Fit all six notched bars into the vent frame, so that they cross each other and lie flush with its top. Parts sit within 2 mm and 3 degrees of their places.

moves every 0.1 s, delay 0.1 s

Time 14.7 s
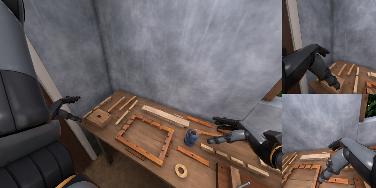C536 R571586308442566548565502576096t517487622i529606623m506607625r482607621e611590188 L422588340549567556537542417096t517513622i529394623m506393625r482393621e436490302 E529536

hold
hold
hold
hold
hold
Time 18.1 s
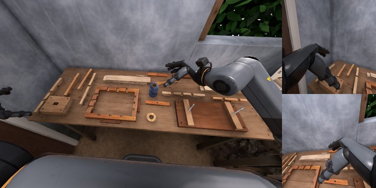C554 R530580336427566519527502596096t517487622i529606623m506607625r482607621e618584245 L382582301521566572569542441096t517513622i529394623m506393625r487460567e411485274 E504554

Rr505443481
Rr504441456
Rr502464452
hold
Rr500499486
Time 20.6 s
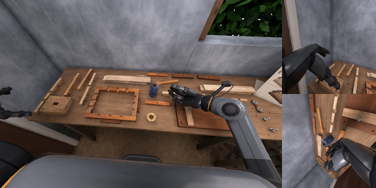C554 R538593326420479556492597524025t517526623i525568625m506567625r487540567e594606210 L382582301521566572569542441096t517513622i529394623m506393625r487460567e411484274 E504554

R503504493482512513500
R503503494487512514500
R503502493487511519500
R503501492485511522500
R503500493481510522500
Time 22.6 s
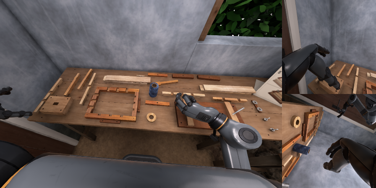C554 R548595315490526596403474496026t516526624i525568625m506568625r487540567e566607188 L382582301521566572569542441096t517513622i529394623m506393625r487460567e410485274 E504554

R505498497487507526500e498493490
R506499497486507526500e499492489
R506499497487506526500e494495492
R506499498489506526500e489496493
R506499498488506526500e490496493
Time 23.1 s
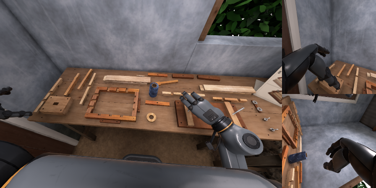C554 R551595313483543589428433519026t516526624i525568625m506568625r487540567e564604184 L382582301521566572569543441096t517513622i529394623m506393625r487460567e410485274 E504554

R506499498488506526500e495494492
R507499498489506527500e501492490
R507500499491506527500e498493492
R507500500491506527500e494495494
R507500500490506526500e492496495
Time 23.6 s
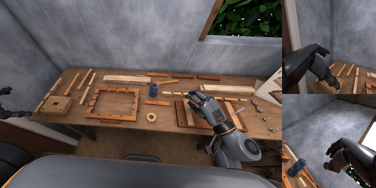C554 R554594312467549581477413543026t516526624i525568625m506568625r487540567e561600179 L382582301521566572569543441096t517513622i529394623m506393625r487460567e411485274 E504554

R506501500491506527500e487497496
R507501501493507528500
R507501502492508528500
R507500503491508527500
R507500505491509526500
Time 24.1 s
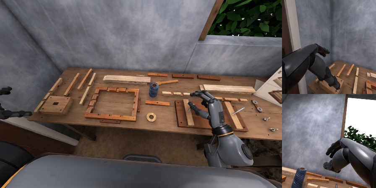C554 R557595312454542578523420556026t516526624i525568625m506568625r487540567e556598177 L382582301521566572569542441096t517513622i529394623m506393625r487460567e411484274 E504554

R507501509491512525500
R506501515490516523500
R505501522489518516500
R504501531488518502500e528523527
R502499536486516488500e554528543
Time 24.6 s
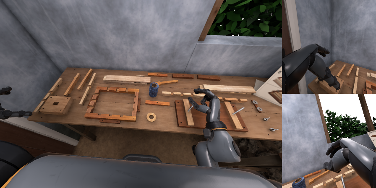C554 R561595321460538583568452555026t517526624i525568625m506568625r487540567e558603183 L382582301521566572569542441096t517513622i529394623m506393625r487460567e411484274 E504554

R501500534484510480500e564525555
R500501527485504480500e553517554
R499501514491502487500e528508533
Re509502511
R499499499499500499500
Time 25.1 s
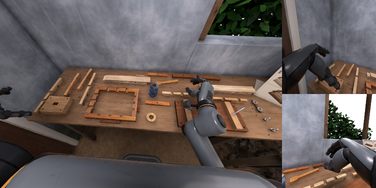C554 R562597333484563576562446558026t517526624i525568625m506568625r487540567e579611202 L382582301520567572569542441096t517513622i529394623m506393625r487460567e411484273 E504554

hold
hold
hold
R500502512492499491500
R499504522484498481500
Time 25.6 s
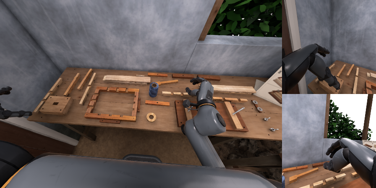C554 R562597334484564575561447558026t517526624i525568625m506568625r487540567e579611203 L382582301521566572569543441096t517513622i529394623m506393625r487460567e411484274 E504554

R498507525481497478500
R497511523480496478500
R497512520480495479500
R496514518479494479500
R496517517478493480500
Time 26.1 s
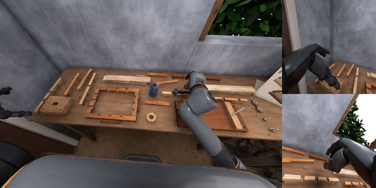C554 R562603345512588546534453581026t517526624i525568625m506568625r487540567e592611238 L382582301521566572569542441096t517513622i529394623m506393625r487460567e411484274 E504554

R497520518477492481500
R497523517476492483500
R497525515476493486500
R497528510480495491500
R498530506485498495500
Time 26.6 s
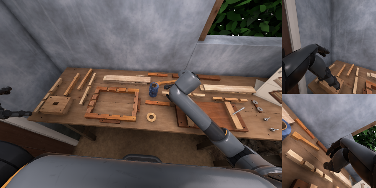C554 R562615353538592509511486598026t517526624i525568625m506568625r487540567e591607259 L382582301520566572569542441096t517513622i529394623m506393625r487460567e411484274 E504554

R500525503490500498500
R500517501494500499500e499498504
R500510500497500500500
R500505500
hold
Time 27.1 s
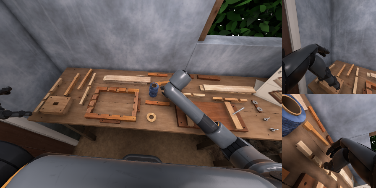C554 R562626353541591496511500599026t517526624i525568625m506568625r487540567e590607261 L382582301521566572569543441096t517513622i529394623m506393625r487460567e411485274 E504554

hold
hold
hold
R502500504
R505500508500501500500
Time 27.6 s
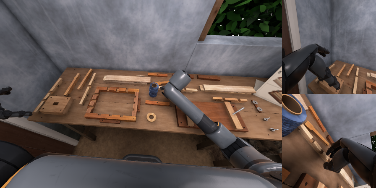C554 R561626354540591496510499599026t517526624i525568625m506568625r487540567e590607261 L382582301521566572569542441096t517513622i529394623m506393625r487460567e411485274 E504554

R509500511
R513500510499501500500
R516501505499502500500
R515501499
R510503497
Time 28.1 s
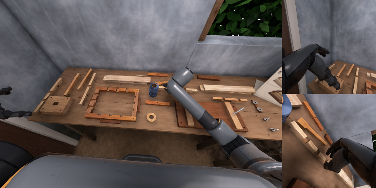C554 R568627358540591494513501599026t517526624i525568625m506568625r487540567e591605262 L382582301521566572569542441096t517513622i529394623m506393625r487460567e411485274 E504554

R504504499
R501504500
hold
R500501500
hold
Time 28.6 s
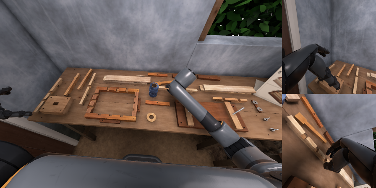C554 R570628357540591494513500599026t517526624i525568625m506568625r487540567e592606261 L382582301521566572569542441096t517513622i529394623m506393625r487460567e411485274 E504554

hold
hold
R497500504
R493501508
R491503510500501500500
R490505511
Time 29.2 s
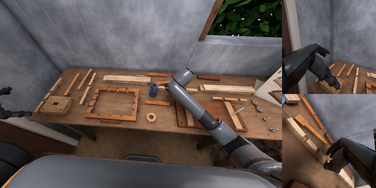C554 R567629360540591494514500599026t517526624i525568625m506568625r487540567e590605264 L382582301521566572569543441096t517513622i529394623m506393625r487460567e411485274 E504554

R492508509
R495512505
R497515503501500500500
R499516501
R500514500
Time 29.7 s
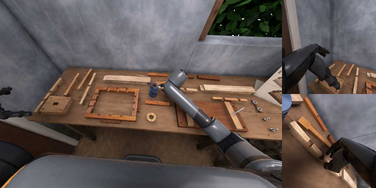C554 R565635363540591494514500599026t517526624i525568625m506568625r487540567e587606266 L382582301521566572569542441096t517513622i529394623m506393625r487460567e411485274 E504554

R500511500
R500507500
hold
R500501500
hold
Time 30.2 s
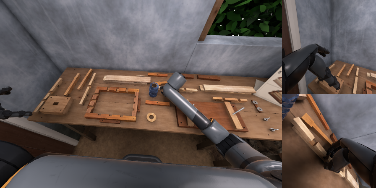C554 R565639363540591494514500599026t517526624i525568625m506568625r487540567e587607265 L382582301521566572569543441096t517513622i529394623m506393625r487460567e411485274 E504554

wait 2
Rt500506500i499494500m500495500
R501501500
Rt500505500i499494500m500495500
Rt500505500i499494500m500495500
Rt500505500i499494500m500495500
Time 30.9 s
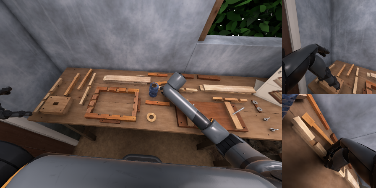C554 R565639363540591494514500599015t517531624i525562625m506563625r487540567e587607265 L382582301521566572569542441096t517513622i529394623m506393625r487460567e411485274 E504554

Rt500501499i500498499m500499499
Rt501508497i500496498m500497498r500500499
R500499499t502516495i499493497m500494497r500500497
R500495500t502519494i499491497m500492497
R500488500r500500497
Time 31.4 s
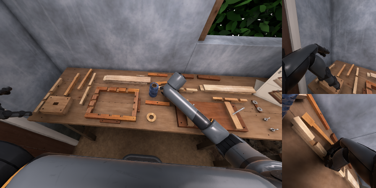C554 R565639363540591494514500599011t517533623i525560625m506561624r487541565e587607265 L382582301521566572569542441096t517513622i529394623m506393625r487460567e411485274 E504554

R500477500i499490497r500500497
R500466500r500500497e504493510
R500453500r500500497e504489515
R500443500
R499438500r500501497
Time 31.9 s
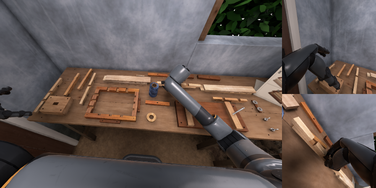C554 R565624363540591495514500599011t516533623i525560625m506561624r487541561e588604268 L382582301521566572569542441096t517513622i529394623m506393625r487460567e411484274 E504554

R496439500499497500500
R486443500499490500500
R477447501500483500500r500501498
R469459502500477500500
R463472502500473500500
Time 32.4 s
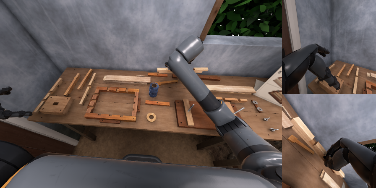C554 R557591364540591502495500600011t516533623i525560625m506561624r487542557e586595282 L382582301521566572569543441096t517513622i529394623m506393625r487460567e410485274 E504554

R462484501500471500500
R462491501500471500500e499495505
R462496501500471500500
R462499500500471500500
R462501499500470501500
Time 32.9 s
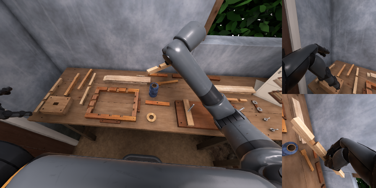C554 R536584365535591522444501583011t516533623i525560625m506561624r486542556e584592286 L382582301521566572569543441096t517513622i529394623m506393625r487460567e410485274 E504554

R463501498500470501500
R463501497500470501500
R464501496500471501500
R464501495500470501500
R464500493500470501500
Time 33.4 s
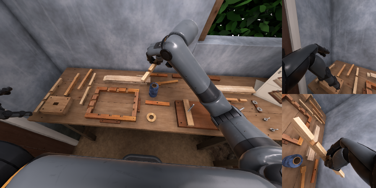C554 R518584365519591536411501546011t516533623i525560625m506561624r486542556e582591288 L382582301521566572569542441096t517513622i529394623m506393625r487460567e410485274 E504554

R464501492500471500500
R465501491500471500500
R466501490500470501500
R467500489500470501500
R466500488500471500500e479491513
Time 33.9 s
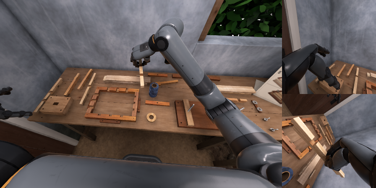C554 R498585360497591541400501491011t516533623i525560625m506561624r486542556e576587294 L382582301520566572569542441096t517513622i529394623m506393625r487460567e410485274 E504554

R466500486500471500500e476490513
R466500484499470500500e475488513
R467499484499471500500
R467500483500471500500
R468500482500471500500e479475514
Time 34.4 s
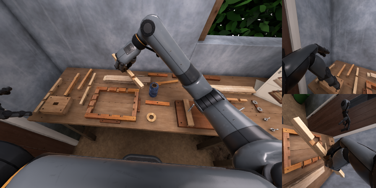C554 R476584351474591531424500435011t516533623i525560625m506561624r486542556e560579302 L382582301520566572569542441096t517513622i529394623m506393625r487460567e411485274 E504554

R467501481500471500500e483465516
R468503481500471500500e480461515
R468512481500471500500e474465510
R469522481500472500500e468472505
R475537485500477500500e468489499
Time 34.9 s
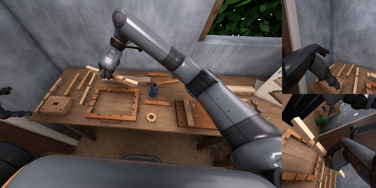C554 R458588341462592512470500405011t516533623i525560625m506561624r486542556e547561309 L382582301520566572569543441096t517513622i529394623m506393625r487460567e411484274 E504554

R483550490500484500500e474506494
R491558495500492501500
R497558499
R501551500501500500500
R501541500
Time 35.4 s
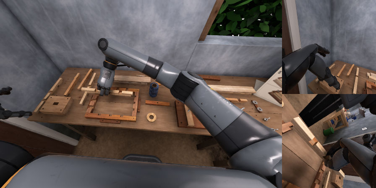C554 R451613337459591504489499401011t516533623i525560625m506561624r486542556e538567306 L382582301520566572569542441096t517513622i529394623m506393625r487460567e411485274 E504554

R500529499
R500519499e498500500
R500509500e499494502
R501504501t503518494i499490496e499495502
hold
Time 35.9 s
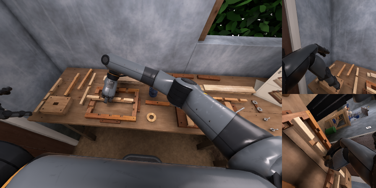C554 R452629337460591505489500401011t516533623i525560625m506561624r486542556e536570304 L382582301521566572569542441096t517513622i529394623m506393625r487460567e410485274 E504554

hold
hold
R504504500498500498500e497496501
R507509501497500497500e493493502
R504508501498500498500e493494501
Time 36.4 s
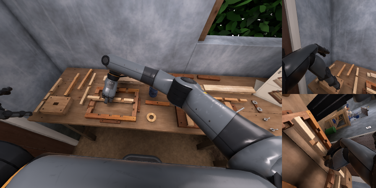C554 R452630337461592504489499401011t516533623i525560625m506561624r486542556e536569304 L382582301521566572569543441096t517513622i529394623m506393625r487460567e410485274 E504554

R501506500e495495501
R500506500e496497500
R501507500e496499500
R501508500e496499500
R501507500e497498500
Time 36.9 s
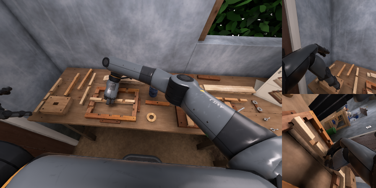C554 R453634337462593502489498401011t517533623i525560625m506561624r486542556e533567304 L382582301521566572569542441096t517513622i529394623m506393625r487460567e411485274 E504554

R501505500e498498500
R501504499e498499501
R500503500
R499502501
R499502500
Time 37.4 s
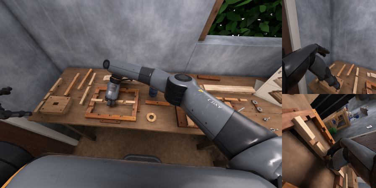C554 R454637337462593502489498401011t517533623i525560625m506561624r486542556e531566304 L382582301521566572569542441096t517513622i529394623m506393625r487460567e411485274 E504554

R499502499
R500502498
R501502498
R502502499
R502502500
